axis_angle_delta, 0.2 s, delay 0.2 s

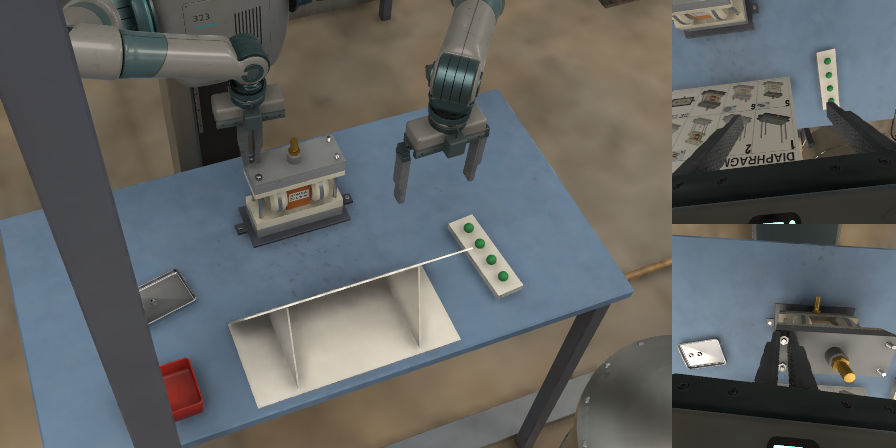R 432 -61 1081, 0 -1 -100, 12 99 -1, 12. L 701 195 1191, 0 0 -100, 0 100 0, 128. Base. Camera 1532 -394 2420, -53 26 -81, 39 92 3

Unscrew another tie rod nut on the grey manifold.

right position: 0.0 0.1 0.0; rotation: 0.01 0.01 1.00 58.4; gripper: 0.6
left position: 0.0 0.0 0.0
base: 0.0 0.0 0.0
